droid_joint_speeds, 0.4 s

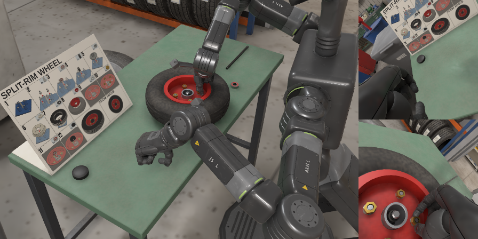R joints 116 4 -112 102 -85 101 -18, 415 -37 80, 1 1 -100, 35 -94 0, 0, tips 5 35 123, 18 56 124, 7 45 63, -10 43 56, -22 42 51. L joints 102 100 -78 126 83 -72 28, 374 421 169, 0 0 -100, -100 0 0, 9, tips 18 -30 106, 18 -65 108, 6 -43 74, -10 -40 66, -22 -39 59. Torso joints 244. Base. Camera 42 1039 940, 29 -69 -66, -92 -39 0

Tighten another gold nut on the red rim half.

[0.00, 0.00, 0.00, 0.00, -0.04, -0.02, -0.06, 1.00, 0.008, 0.003, -0.003, 0.000, 0.000, 0.000, 0.000, 0.000, 0.000, 0.000, 0.000, 0.000, 0.000, 0.000, 0.000, 0.00, 0.00, 0.00, -0.01, 0.00, 0.00, 0.00, 0.90, 0.000, 0.000, 0.000, 0.000, 0.000, 0.000, 0.000, 0.000, 0.000, 0.000, 0.000, 0.000, 0.000, 0.000, 0.000, 0.000, 0.000, 0.000, 0.000]
